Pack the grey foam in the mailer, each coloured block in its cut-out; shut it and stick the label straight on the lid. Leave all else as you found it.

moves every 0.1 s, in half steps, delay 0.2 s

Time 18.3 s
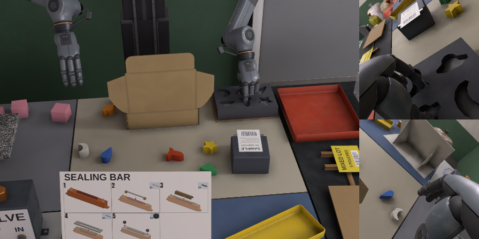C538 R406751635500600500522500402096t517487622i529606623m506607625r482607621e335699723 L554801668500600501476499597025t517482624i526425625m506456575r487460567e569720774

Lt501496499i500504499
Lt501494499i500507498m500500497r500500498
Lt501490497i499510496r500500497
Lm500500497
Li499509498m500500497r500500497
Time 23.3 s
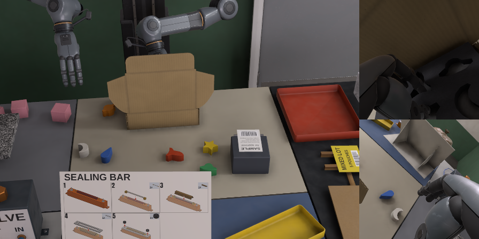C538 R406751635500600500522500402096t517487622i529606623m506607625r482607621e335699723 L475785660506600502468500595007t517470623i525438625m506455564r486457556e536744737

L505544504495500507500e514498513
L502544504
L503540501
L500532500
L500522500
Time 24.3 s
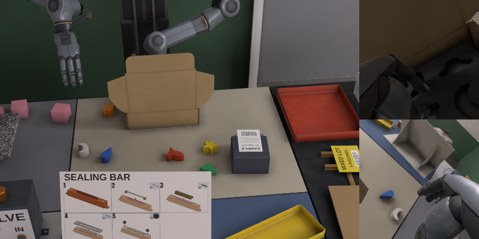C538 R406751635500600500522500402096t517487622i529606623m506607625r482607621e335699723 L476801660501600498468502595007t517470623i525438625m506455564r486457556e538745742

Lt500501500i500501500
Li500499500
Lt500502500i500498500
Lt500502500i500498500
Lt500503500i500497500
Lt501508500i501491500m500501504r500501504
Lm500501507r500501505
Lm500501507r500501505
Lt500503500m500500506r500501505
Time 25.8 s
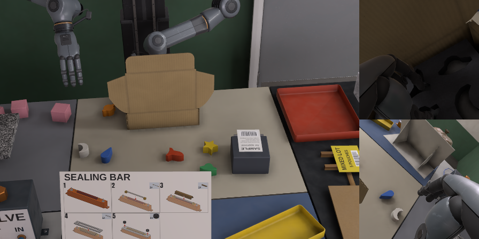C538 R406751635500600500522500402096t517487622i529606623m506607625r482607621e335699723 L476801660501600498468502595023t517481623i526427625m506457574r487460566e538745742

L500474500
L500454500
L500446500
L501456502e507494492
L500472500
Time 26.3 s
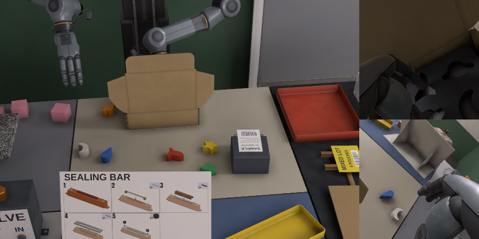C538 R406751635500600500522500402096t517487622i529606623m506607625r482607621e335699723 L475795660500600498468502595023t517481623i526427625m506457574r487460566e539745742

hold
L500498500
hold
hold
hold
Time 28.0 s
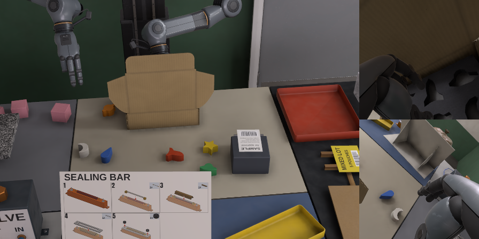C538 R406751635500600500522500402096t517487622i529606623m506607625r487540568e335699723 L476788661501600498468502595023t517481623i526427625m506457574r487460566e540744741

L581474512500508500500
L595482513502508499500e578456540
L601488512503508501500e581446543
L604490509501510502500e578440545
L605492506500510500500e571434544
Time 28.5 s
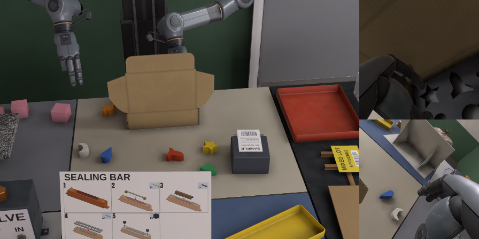C538 R406751635500600500522500402096t517487622i529606623m506607625r487540567e335699723 L493783663501600498474502596023t517481623i526427625m506457574r487460566e554737748

L606492503502510499500e563426539
L603490498502510499500e557422531
L605488492500510500500
L597488487500510500500
L588490483500508500500
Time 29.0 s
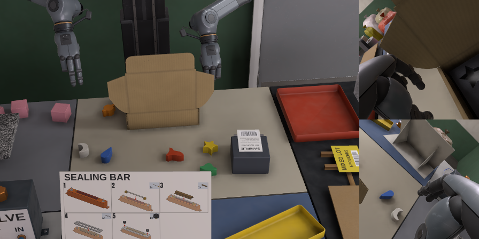C538 R406750635500600500522500402096t517487622i529606623m506607625r487540567e336698723 L521780664500600500483500599023t517481623i526427625m506457574r487460566e573718759

L572494482500506500500
L549498486
L527500490
hold
hold
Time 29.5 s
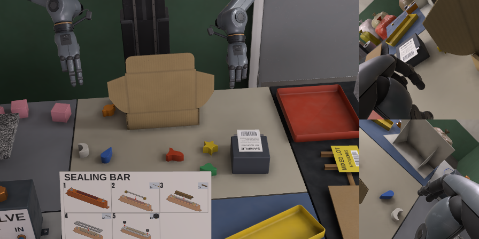C538 R406751635500600500522500402096t517487622i529606623m506607625r487540567e335699723 L541778659500600500490500599023t517481623i526427625m506457574r487460566e580704761

hold
B504500500
B514500500
L502500499502502499500 B528500500
L501504493 B541500498
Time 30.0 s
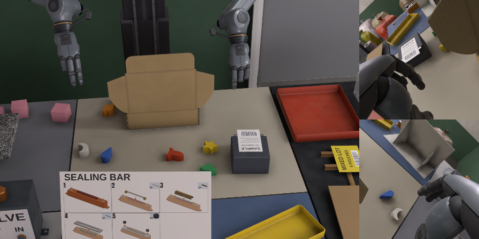C538 R406750634500600500522500402096t517487622i529606623m506607625r487540567e336699722 L543778659500600499490501599023t517481623i526427625m506457574r487460566e580704760

B551499495
B558499495
B561499497
B558499500
B553499500
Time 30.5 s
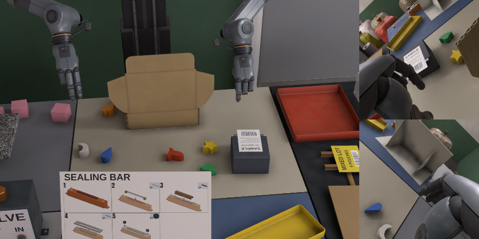C538 R408751612500600500522500402096t517487622i529606623m506607625r487540567e338699700 L545778636501600500490500600023t517481623i526427625m506457574r487460566e582703738

B543500500
B530500501
B516500501
hold
hold
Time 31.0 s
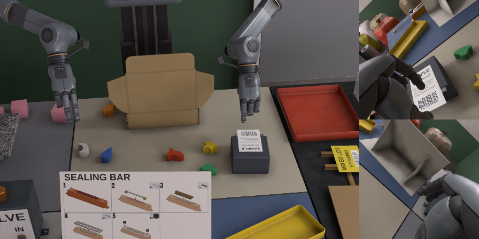C538 R410751585500600500522500402096t517487622i529606623m506607625r487540567e340699674 L547779610500600501490499600023t517481623i526427625m506457574r487460566e584703712

hold
hold
L502502495
hold
hold
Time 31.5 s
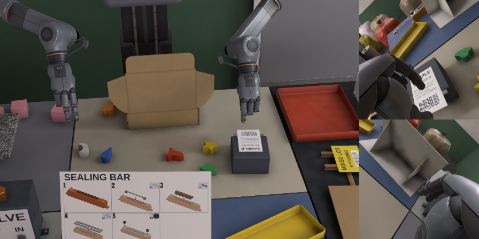C538 R410750586500600499521499402096t517487622i529606623m506607625r487540567e340699674 L547778610501600500491500600023t517481623i526427625m506457574r487460566e584703711

hold
hold
Rt500501500
R503508501500496500500t500506502i499494501m500494500
R506518503500490500500t500511502i499489501m500488500
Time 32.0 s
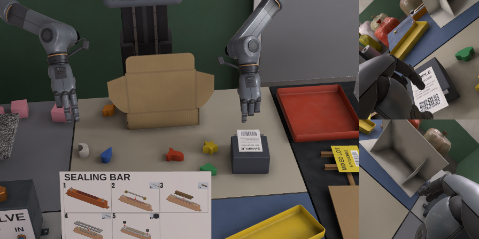C538 R410750585500600500522500402096t517487622i529606623m506607625r487540567e340699673 L547778610501600500490500600023t517481623i526427625m506457574r487460566e584703711

R513530507500480500500t500514502i499488501m500488500
R517542511500472500500t500511500i499488500m500488500
R520552512500466500500t500509499i499488500m500488500
R523558513500464500500t500508499i499489500m500488500
R523558513500462500500t500511500i499489500m500488500
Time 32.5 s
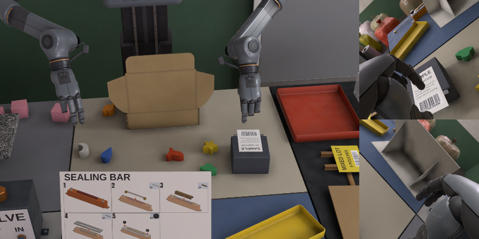C538 R413757587500600500535500406074t517501624i528592625m506593625r487540567e340700673 L547778610501600500490500600023t517481623i526427625m506457574r487460566e584703711

R524556515502462499500t500504500i500499500m500499500
R524558515502462499500t501518498i499493499m500493498r500501498
R524558515500462500500t500502500i500496500m500496500r500501500
R524558515500462500500t500503500
R524558515499462498500t500509499i500495500m500496500r500499500
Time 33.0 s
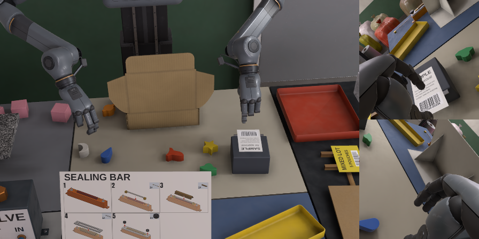C538 R419772590500600500565500424049t517515623i527579625m506581624r487540566e342703671 L547778610501600500490500600023t517481623i526427625m506457574r487460566e584703711

R524558515500462500500t501524495i499488498m500490497r500500497
R524556515500462500500t499498500i500501500m500500501r500499500
R523552513502464499500m500503501r500500501
R520548512502468499500
R514534509500476500500t500494501m500502500
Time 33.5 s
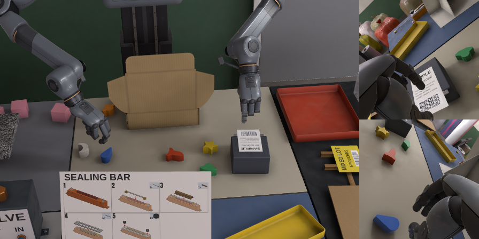C538 R425788594500600500587500451021t517532621i525568624m506571623r487540565e346706664 L547778610501600500490500600023t517481623i526427625m506457574r487460566e584703711

R508522507500486500500
R504510503500494500500
hold
hold
hold
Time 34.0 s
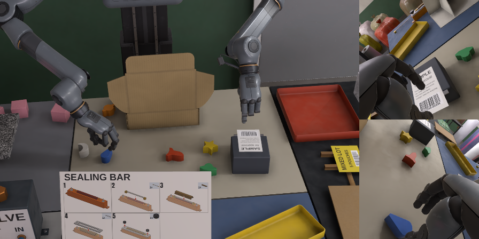C538 R429796596500600500595500468041t517517624i526575625m506576624r487540566e350709660 L547778610501600500490500600023t517481623i526427625m506457574r487460566e584703711

hold
hold
R498500501
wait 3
R498512501
R498526501
R498540501
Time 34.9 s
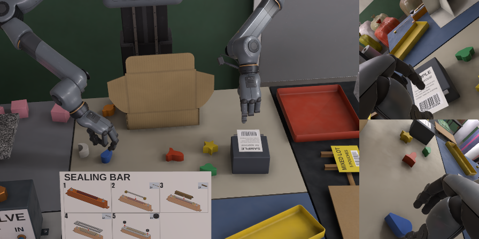C538 R429796596500600500595500468041t517517624i526575625m506576624r487540566e350709660 L547778610501600500490500600023t517481623i526427625m506457574r487460566e584703711

R498548501e515518494
R498544501
R500530500
R500516500
hold
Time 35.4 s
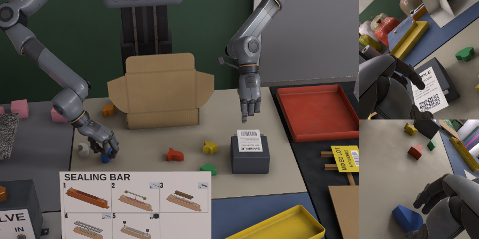C538 R428806596500600500595500468041t517517624i526575625m506576624r487540566e354713659 L547778610501600500490500600023t517481623i526427625m506457574r487460566e584703711

hold
hold
Rt500507500i499494500m500495500
Rt500513500i499489500m500489500
Rt500513500i499488500m500488500
Rt500503499i500498499m500499499
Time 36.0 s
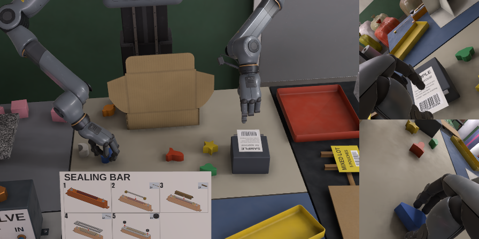C538 R428808596500600500595500468039t517519624i526574625m506575625r487540566e354714659 L547778610501600500490500600023t517481623i526427625m506457574r487460566e584703711

Rt501507498i500498499m500499499r500500499
Rt502513496i500495498m500496498r500500497
Rt502515496i499493498m500494498
Ri499492498m500492497r500500497
Rr500500497
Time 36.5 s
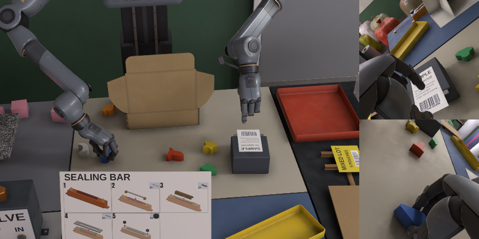C538 R428808596500600500595500468024t517528623i525567625m506568624r487540565e354714659 L547778610501600500490500600023t517481623i526427625m506457574r487460566e584703711

Rr500500497
R500500500m500493498r500500497
hold
Rr500501497
hold
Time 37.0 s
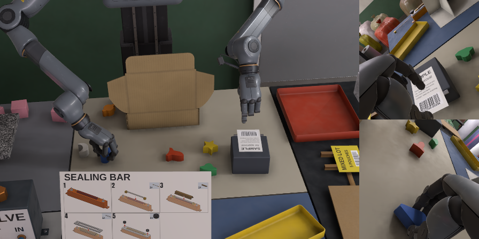C538 R428808596500600500595500468022t517528623i525567624m506568624r487540560e354714659 L547778610501600500490500600023t517481623i526427625m506457574r487460566e584703711

hold
R500500500r500501499
R500494500
R500482500
R497464508500502500500
R496448522
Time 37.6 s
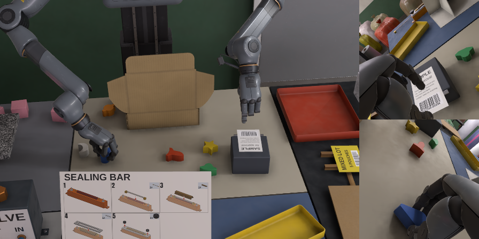C538 R428808596500600500595500468022t517528623i525567624m506568624r487542557e354714659 L547778610501600500490500600023t517481623i526427625m506457574r487460566e584703711

R484440542500502500500
R471440561500504500500
R459446572500504500500
R452454575500504500500
R450462581500506500500
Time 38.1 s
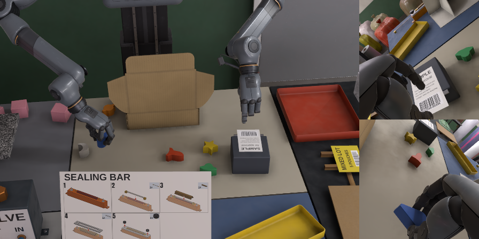C538 R425795604500600500594500466022t517528623i525567624m506568624r487542557e345705666 L547778610501600500490500600023t517481623i526427625m506457574r487460566e584703711

R453470586500506500500
R459478589500506500500
R466482595502506499500
R477484598502506499500
R487482595500506500500
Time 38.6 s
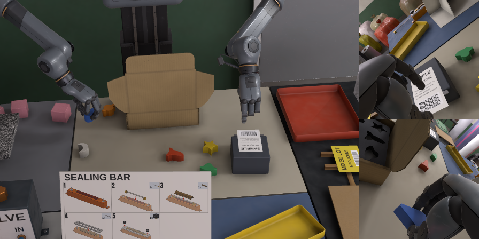C538 R413785626500600499592500461022t517528623i525567624m506568624r487542557e335686683 L547778610501600500490500600023t517481623i526427625m506457574r487460566e584703711

R493478585500506500500
R498476569500504500500e501456536
R502478555500504500500e501460524
R500480543t500513497r500501499
R499482532
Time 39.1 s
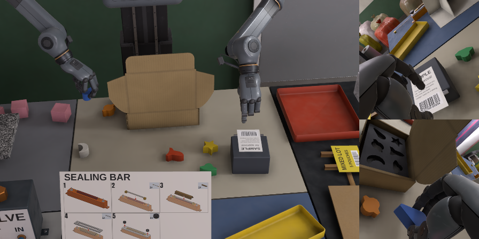C538 R409779650500600499590500457022t517528623i525567624m506568624r487542557e333672696 L547778610501600500490500600023t517481623i526427625m506457574r487460566e584703711

R500488521
hold
hold
R499500498t502514496
hold
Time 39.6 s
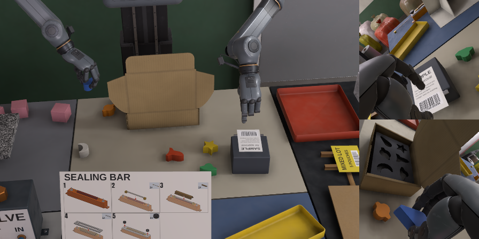C538 R410775657500600500590500456022t515528623i525566624m506568624r486543556e334666700 L547778610501600500490500600023t517481623i526427625m506457574r487460566e584703711

hold
B496500500
B485500500
B475500500
B474500500
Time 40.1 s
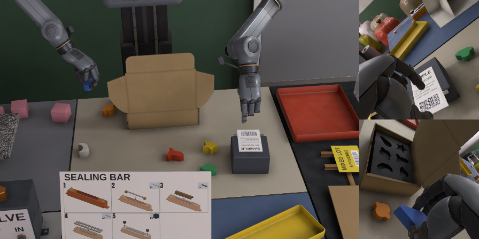C538 R410775657500600500590500456022t516528623i525566624m506568624r486543556e334666701 L547778610501600500490500600023t517481623i526427625m506457574r487460566e584703712

B485500500
hold
hold
hold
Rt503514496
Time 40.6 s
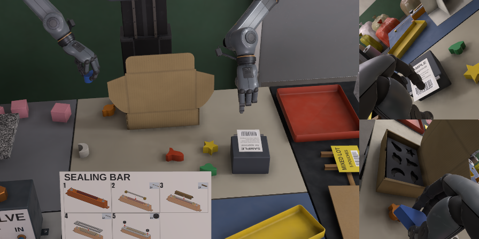C538 R409775669500600499590500456022t516528623i525566624m506568624r486543556e333666710 L546777622501600499490501600023t517481623i526427625m506457574r487460566e584703721

hold
hold
hold
hold
hold
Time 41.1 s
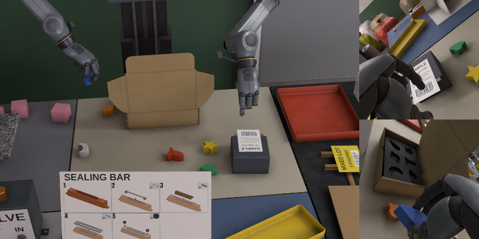C538 R409775667500600499590500456022t516528623i525566624m506568624r486543556e333666709 L546778620501600500490500600023t517481623i526427625m506457574r487460566e584703720

R504506491500502500500
R511510487
R524514481500504500500
R538516478500504500500
R550516474500504500500e500570478
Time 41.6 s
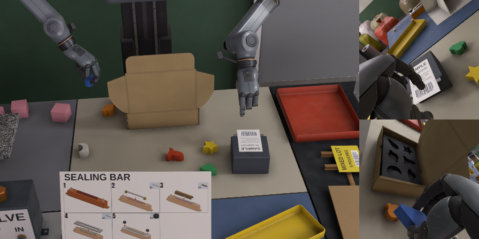C538 R410777665500600500589500455022t516528623i525566624m506568624r486543556e332669708 L546778619501600500490500600023t517481623i526427625m506457574r487460566e584703721

R568512478500504500500e505580466
R586508482500506500500e513598464
R598504489
R602502496500504500500
R600500501
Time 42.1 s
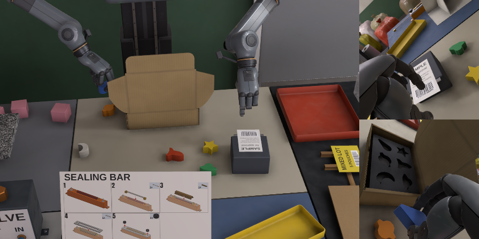C538 R425781659500600500587500451022t516528623i525566624m506568624r486543556e333689702 L546778619501600500490500600023t517481623i526427625m506457574r487460566e584703721

R599498504500504500500
R600498506
R600496510499504498500
R601496515e581584478
R598496518500504500500
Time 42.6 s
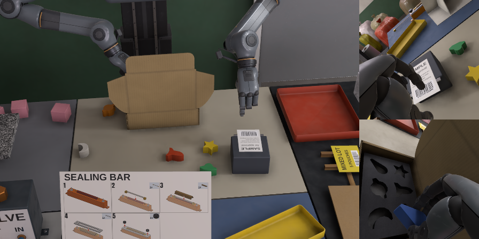C538 R452781659499600500586501448022t516528623i525566624m506568624r486543556e346720696 L546778619501600500490500600023t517481623i526427625m506457574r487460566e584703721

R596500524500504500500
R594506528499504498500
R581516530
R565524529500502500500
R543524522
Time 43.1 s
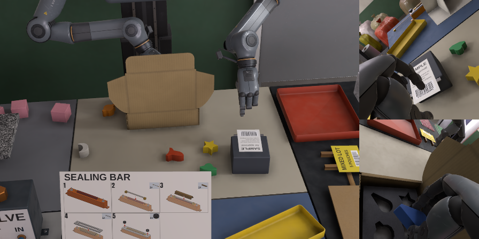C538 R479781664499600500584500445022t516528623i525566624m506568624r486543556e370740692 L546778619501600500490500600023t517481623i526427625m506457574r487460566e584703721

R524520515501502497500
R508512507
hold
hold
hold
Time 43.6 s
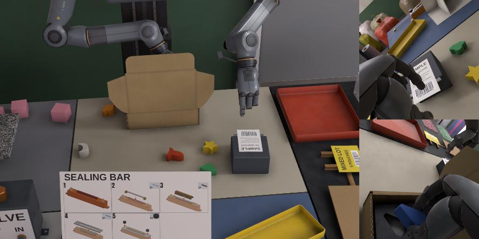C538 R490786669500600500583500444022t516528623i525566624m506568624r486543556e380745694 L546778619501600500490500600023t517481623i526427625m506457574r487460566e584703721

R500508500498502501500
R500518504497506499500
R500528509496508497500
R500532509496510497500
R501528506496508497500
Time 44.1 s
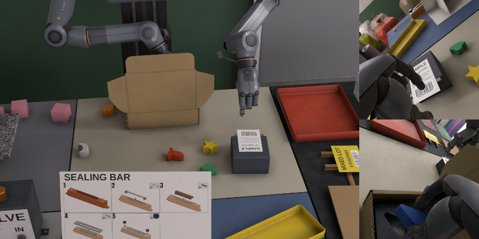C538 R490788669500600499582499442022t516528623i525566624m506568624r486543556e380746696 L546778619501600500490500600023t517481623i526427625m506457574r487460566e584703721

R502520504
R500516500
R500512500e499498494
R500508500
hold
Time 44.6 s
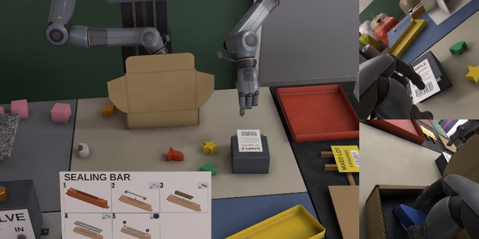C538 R490795671502600497579497438022t516528623i525566624m506568624r486543556e381746700 L546778619501600500490500600023t517481623i526427625m506457574r487460566e584703721

hold
hold
R497508499
R497514499
R498518501
R500520500
